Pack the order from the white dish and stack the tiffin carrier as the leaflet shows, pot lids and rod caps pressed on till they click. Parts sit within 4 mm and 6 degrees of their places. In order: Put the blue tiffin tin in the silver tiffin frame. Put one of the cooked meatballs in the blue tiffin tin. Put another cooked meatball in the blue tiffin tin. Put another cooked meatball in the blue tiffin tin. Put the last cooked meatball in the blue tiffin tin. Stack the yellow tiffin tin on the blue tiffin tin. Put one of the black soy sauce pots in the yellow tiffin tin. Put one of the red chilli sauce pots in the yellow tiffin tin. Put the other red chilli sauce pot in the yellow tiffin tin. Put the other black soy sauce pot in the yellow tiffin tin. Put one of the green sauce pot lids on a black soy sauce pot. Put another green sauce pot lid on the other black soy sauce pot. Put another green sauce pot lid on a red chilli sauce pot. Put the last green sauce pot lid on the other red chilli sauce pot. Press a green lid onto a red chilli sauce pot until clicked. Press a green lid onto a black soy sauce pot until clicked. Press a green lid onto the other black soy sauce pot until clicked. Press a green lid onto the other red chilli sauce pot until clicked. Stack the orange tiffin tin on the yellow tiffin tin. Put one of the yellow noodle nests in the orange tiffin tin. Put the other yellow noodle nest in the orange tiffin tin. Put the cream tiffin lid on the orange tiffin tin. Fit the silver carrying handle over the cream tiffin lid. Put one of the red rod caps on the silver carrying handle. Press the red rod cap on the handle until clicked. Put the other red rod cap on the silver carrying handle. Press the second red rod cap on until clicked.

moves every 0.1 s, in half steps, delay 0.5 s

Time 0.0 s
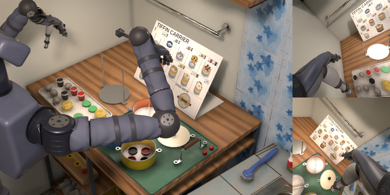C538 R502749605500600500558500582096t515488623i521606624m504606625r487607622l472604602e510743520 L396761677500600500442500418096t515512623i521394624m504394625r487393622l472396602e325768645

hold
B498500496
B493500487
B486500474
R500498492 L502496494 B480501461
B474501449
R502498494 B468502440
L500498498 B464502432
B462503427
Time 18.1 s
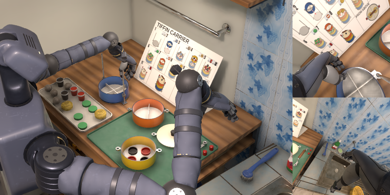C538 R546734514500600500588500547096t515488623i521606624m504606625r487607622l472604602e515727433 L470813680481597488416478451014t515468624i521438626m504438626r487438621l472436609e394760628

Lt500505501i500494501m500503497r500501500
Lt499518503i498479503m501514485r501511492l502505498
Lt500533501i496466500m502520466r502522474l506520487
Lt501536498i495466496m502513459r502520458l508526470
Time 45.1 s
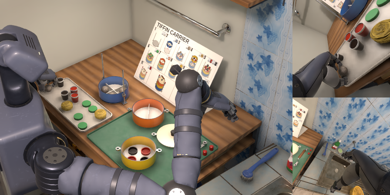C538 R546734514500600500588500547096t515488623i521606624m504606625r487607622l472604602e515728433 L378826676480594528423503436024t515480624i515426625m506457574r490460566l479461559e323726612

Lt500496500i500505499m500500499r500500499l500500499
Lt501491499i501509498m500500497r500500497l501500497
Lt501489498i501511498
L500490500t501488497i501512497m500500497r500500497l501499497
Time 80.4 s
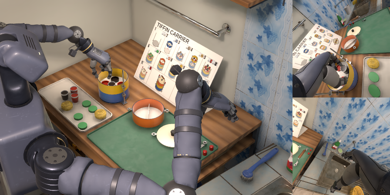C538 R546734513500600500588500547096t515488623i521606624m504606625r487607622l472604602e515728433 L444796658503600500402503519024t515480624i515426625m506457574r490460565l478461558e351727631

L435550531
L455552522500498502500
L475546513
L490528504502498500500
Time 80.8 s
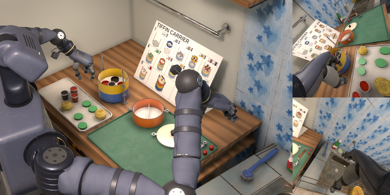C538 R546734514500600500588500547096t515488623i521606624m504606625r487607622l472604602e515728433 L424802663503600499401504516024t515480624i515426625m506457574r490460566l479461560e341725626

hold
hold
L500498500
L500502500t500502500i500498500
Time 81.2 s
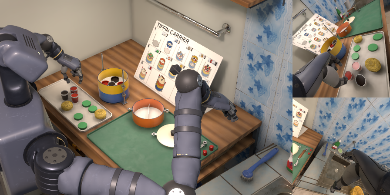C538 R546734514500600500588500547096t515488623i521606624m504606625r487607622l472604602e515728433 L411813669503600499401503514024t515480624i515426625m506457574r490460566l478461560e340726626

L500516500498500500500
L500530498t500502500
L500532498
L500528500
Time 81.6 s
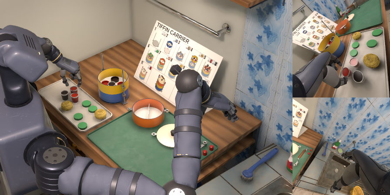C538 R546734513500600500588500547096t515488623i521606624m504606625r487607622l472604602e515728433 L409816670504600500401503513024t515480624i515426625m506457574r490460566l478461560e341726626

hold
L500504498
hold
hold
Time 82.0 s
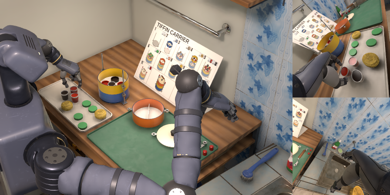C538 R546734514500600500588500547096t515488623i521606624m504606625r487607622l472604602e515728433 L409819670503600499401504513026t515482624i515424625m506456574r490460566l478461560e343727627

Lt500496500i500504500
Lt500495500i500505500
Lt500495500i500505500
Lt500496500i500505500
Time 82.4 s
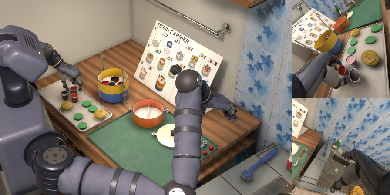C538 R546734514500600500588500547096t515488623i521606624m504606625r487607622l472604602e515728433 L409823670503600499401504513027t515482624i515424625m506456574r490460566l478461560e345728628

Lt500496500i500505500
Li500505500
Li501503499
Lt501492498i502508498m500500498r500500498l500500498
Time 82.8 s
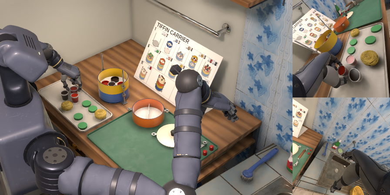C538 R546734514500600500588500547096t515488623i521606624m504606625r487607622l472604602e515728433 L409823670503600499401503513021t515479624i515428625m506456574r490460566l478461560e345728628

Lt501486497i502513497m500500497r500500497l501500497
Li501513497m500500497r500500497
L500494500t501486497i501514497m500500497r500500497l501499497
L502468500m500500497r500500497
L502440500500498500500m500500497r500500497l500500498
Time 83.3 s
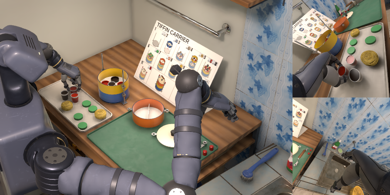C538 R546734514500600500588500547096t515488623i521606624m504606625r487607622l472604602e515728433 L409823670503600499401504513017t515476624i515431625m507456574r490460566l478461560e345728628

L508438496500484500500i502514496m500500497r500500497l500500498
Re498500500 L516454491500470500500e463496478
L526464491500464500500m500500497r500499497l500499498
L530468491500462500500
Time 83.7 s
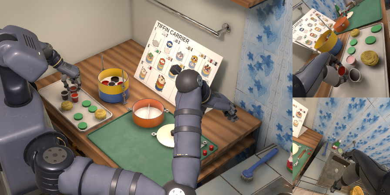C538 R546734514500600500588500547096t515488623i521606624m504606625r487607622l472604602e515728433 L409822670503600499401503513016t515475624i515432625m507456570r490460562l479460556e345727628

L529470489498462500500
L531470489500460500500m500499498r500499499l500499499
L531470489500460500500
L531472489500462500500
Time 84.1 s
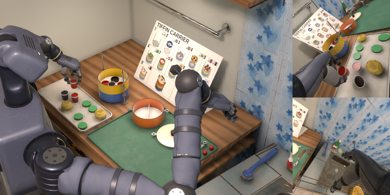C538 R546734513500600500588500547096t515488623i521606624m504606625r487607622l472604602e515728433 L412811669503600500400503499016t515475624i515432625m507456566r490460559l479460553e338725624

L533472488500462500500r499498499
L533474488500462500500
L534474490500460500500
L534474492500460500500
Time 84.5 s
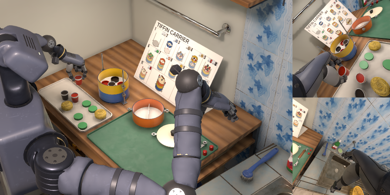C538 R546734514500600500588500547096t515488623i521606624m504606625r487607622l472604602e515728433 L418804666503600501404503471016t515475624i515432625m507456563r490459557l478459551e334723621

L536472494500462500500
L536474496500462500500
L538476500500460498500
L538480502500460500500
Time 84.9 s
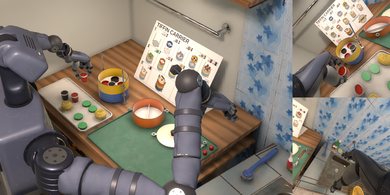C538 R546734514500600500588500547096t515488623i521606624m504606625r487607622l472604602e515728433 L425799664502600502416503446016t515475624i515432625m507455563r490457556l478458551e335720622

L538484508500462500500
L539488512500462500500
L537496518500462500500
L535504522502462502500e565514527
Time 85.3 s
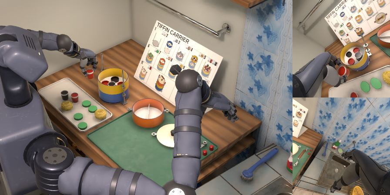C538 R546734514500600500588500547096t515488623i521606624m504606625r487607622l472604602e515728433 L433793663502600502435503424016t515475624i515432625m507455563r490457556l478458551e339723625

L529518523500462502500e565510523
L525528519500462500500
L515542511502466500500
L506550504502472500500
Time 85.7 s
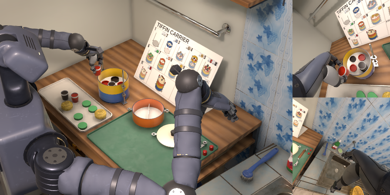C538 R546734514500600500588500547096t515488623i521606624m504606625r487607622l472604602e515728433 L441790665502600503459503409016t515475624i515432625m507455563r490457556l478458551e349726630

L500554500500484500500
L498550500
L498532500t502485496
hold
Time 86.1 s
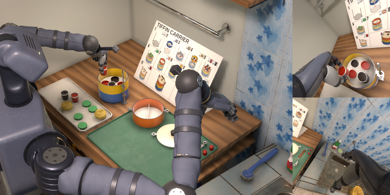C538 R546734514500600500588500547096t515488623i521606624m504606625r487607622l472604602e515728433 L447794669501600503486503401016t515475624i515432625m507455563r490457556l478458551e362729635

hold
L502498498
hold
L502500502
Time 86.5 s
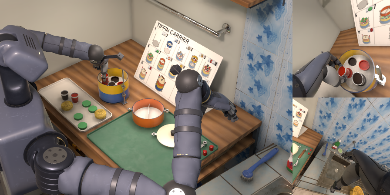C538 R546734514500600500588500547096t515488623i521606624m504606625r487607622l472604602e515728433 L447805670500600503496503400016t515475624i515432625m507455563r490457556l478458551e368733636

L500504502500500502500
L500514502
L500522500
L500516500
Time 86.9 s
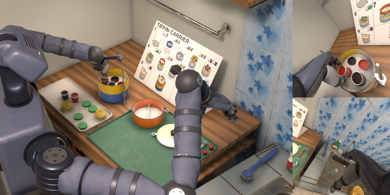C538 R546734514500600500588500547096t515488623i521606624m504606625r487607622l472604602e515728433 L447806670500600503496503400016t516475624i515432625m507455563r490457556l478458551e369734636

hold
hold
Lt501489498i501510498
Lt500496499i500503499
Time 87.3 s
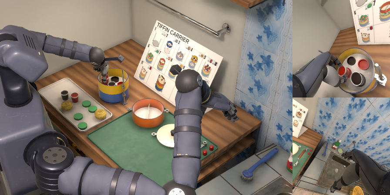C538 R546734514500600500588500547096t515488623i521606624m504606625r487607622l472604602e515728433 L447808670499600503496503400016t516475624i515432625m507455563r490457556l478458551e370734636

Lt500501500i500499500
Lt500502500i500498500
Lt500503500i500497500
Lt500504500i500497500
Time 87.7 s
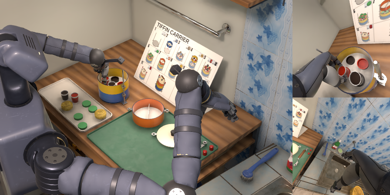C538 R546734514500600500588500547096t515488623i521606624m504606625r487607622l472604602e515728433 L447809670499600503496503400016t516475624i515432625m507455563r490457556l478458551e370735636

Li500497500m500500502r500501501l500501501
Lm500501506r500501502l500500503
L500496500r500502506l501502505
L498468498500498500500m500500506r500501504l501501503
L494438494500496500500m500500506r500501506l501502503
L473434477500492498500r500501505l501501503
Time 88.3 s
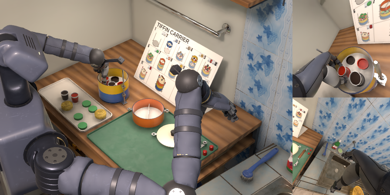C538 R546734514500600500588500547096t515488623i521606624m504606625r487607622l472604602e515728433 L447809670499600503496503400023t515480624i515427625m507455563r490457556l478458551e370735636

L450450460500488500500r500501503
L430486457500488500500r500500502l500500502
L420522462500488500500
L416546470500488500500
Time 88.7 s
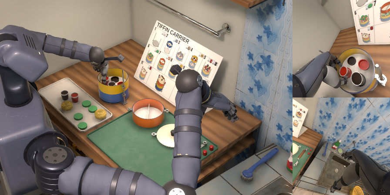C538 R546734514500600500588500547096t515488623i521606624m504606625r487607622l472604602e515728433 L447805670500600503497503400024t515481624i515426625m507456570r490459561l478460556e369734636

L419556478500488500500
L425558486500488500500
L433558487498488500500
L447550490498490500500
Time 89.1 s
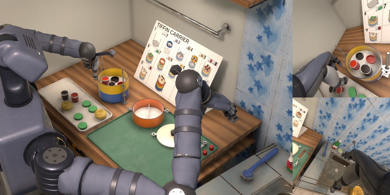C538 R546734513500600500588500547096t515488623i521606624m504606625r487607622l472604602e515728433 L435797662500600504505504400024t515481624i515426625m507456574r490460566l479461559e360730634

L462542494500492500500
L480524497
L494508498
hold
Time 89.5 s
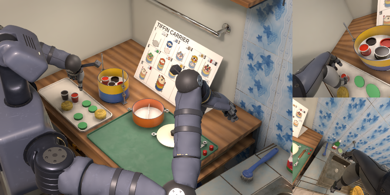C538 R546734514500600500588500547096t515488623i521606624m504606625r487607622l472604602e515728433 L419809658500600504514504401024t515481624i515426625m507456574r490460566l478461559e350728630

hold
L500516502t499502500i500498500
L502532502498502502500
L502536500
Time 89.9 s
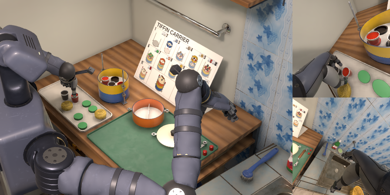C538 R546734514500600500588500547096t515488623i521606624m504606625r487607622l472604602e515728433 L412816657500600504519504402024t515481624i515426625m507456574r490460566l478461559e347728629

L500528500t500501500
L498516500
hold
hold
hold
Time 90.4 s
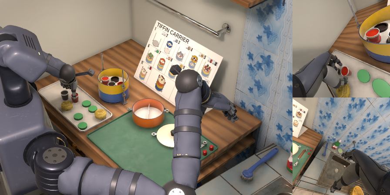C538 R546734513500600500588500547096t515488623i521606624m504606625r487607622l472604602e515728433 L412820657499600503518503402026t515482624i515424625m507456574r490460566l478461559e349729630

Lt500496500i500504500
Lt500495500i500505500
Lt500495500i500505500
Lt500496500i500505500
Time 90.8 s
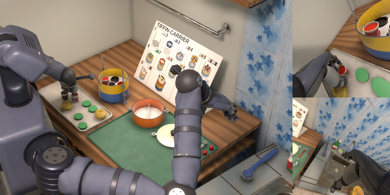C538 R546734514500600500588500547096t515488623i521606624m504606625r487607622l472604602e515728433 L412824657499600503518503402027t515483624i515424625m507456574r490460566l478461559e350730631

Lt500496500i500505500
Lt500496500i500506500
Lt500499499i500503499
Lt500493499i501508498m500500499r500500499l501500499
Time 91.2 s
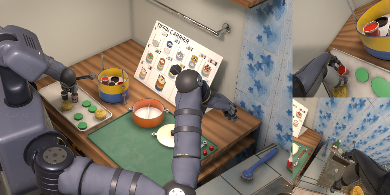C538 R546734514500600500588500547096t515488623i521606624m504606625r487607622l472604602e515728433 L412824657499600503518503402022t515479624i515428625m507456574r490460566l478461559e350730631

Lt501487497i502512496m500500497r500500497l501500497
Lt501485497i502513497
L500494500t502485496i502514496m500500497r500500497l501500497
L500466500m500500497r500500497
L506436500m500500497l501499498
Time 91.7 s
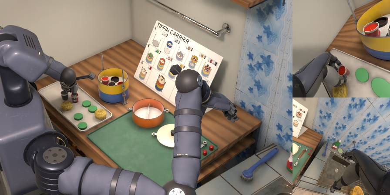C538 R546734514500600500588500547096t515488623i521606624m504606625r487607622l472604602e515728433 L412824657499600503518503402018t515477624i515432626m507456574r490460566l478461559e350730631

L530420499500506500500t501486497m500500497r500500497l500500498
L556418497500514500500
L576422496500518500500m500500497r500499497l500500498
L586430496500520500500
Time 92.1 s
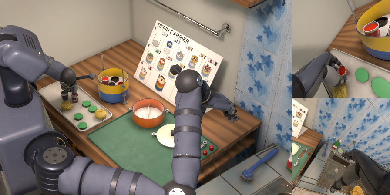C538 R546734514500600500588500547096t515488623i521606624m504606625r487607622l472604602e515728433 L412823657499600503518503402016t515476624i515433625m507456571r490460563l479461556e350730631

L592438502500518500500m500500497r500499498l500499499
L595444510500518500500e561508523
L599456519500518500500e569502523
L601470529502518498500m500499499r500499499l500499499
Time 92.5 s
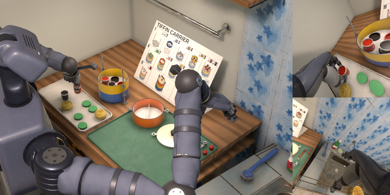C538 R546734513500600500588500547096t515488623i521606624m504606625r487607622l472604602e515728433 L418808657499600503513503401016t515476624i515433625m507456567r490460560l479461554e348727630

L602490537502518500500
L596508542500518500500
L574540535500516498500i502513497r499499499l500499500
L547566522502514498500
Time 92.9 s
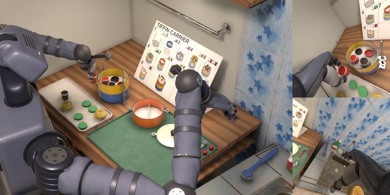C538 R546734514500600500588500547096t515488623i521606624m504606625r487607622l472604602e515728433 L437794657500600503499503400016t515476624i515433625m507456563r490459557l479460552e358729633

L521570511
L504560504
L496536500
L498514498
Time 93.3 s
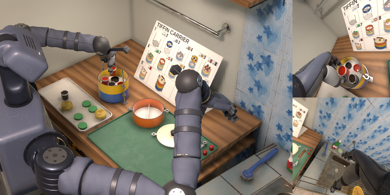C538 R546734514500600500588500547096t515488623i521606624m504606625r487607622l472604602e515728433 L459791665500600503486503401016t515476624i515433625m507455563r490458556l478459551e375732637

hold
hold
L498502500
L498508502498502500500
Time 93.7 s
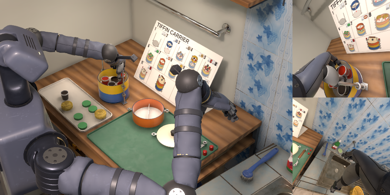C538 R546734514500600500588500547096t515488623i521606624m504606625r487607622l472604602e515728433 L466804668500600504480504402016t515475624i515433625m507455563r489457556l478458551e381737636

L498516502
L498522500
L500516500
L500506500
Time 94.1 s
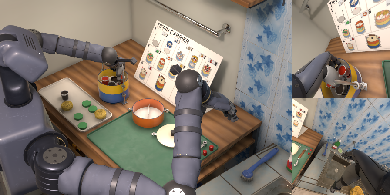C538 R546734514500600500588500547096t515488623i521606624m504606625r487607622l472604602e515728433 L465806667501600504480504402016t515475624i515433625m507455563r489457556l478458551e381737636

hold
hold
Lt501493499i501507499
Lt499500500i500501500
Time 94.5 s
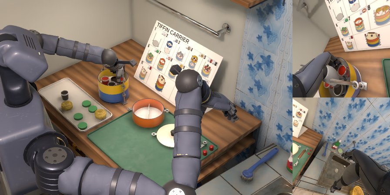C538 R546734514500600500588500547096t515488623i521606624m504606625r487607622l472604602e515728433 L465810668501600503479503402016t515475624i515433625m507455563r489457556l478458551e381738636

Lt500502500i500499500
Lt500503500i500497500
Lt500503500i500496500
Lt500504500i500495500m500501503r500501502l500501501
Lt500502500m500501507r501503503l500500503
Lm500502507r500502506l501501503
Lm499500506r500501504l501502506
Lm499500505
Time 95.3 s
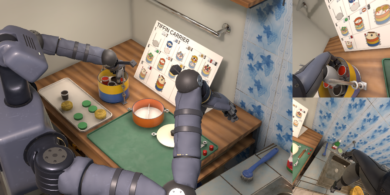C538 R546734514500600500588500547096t515488623i521606624m504606625r487607622l472604602e515728433 L465810668501600503479503402020t515478624i515430626m507455563r489457556l478458551e382739636

L498482498500502500500r500500502l500500503
L496448496502506502500r500500502l500500502
L475430487504512504500r500500502e460468502
L443440473504518508500r500500502e430466497
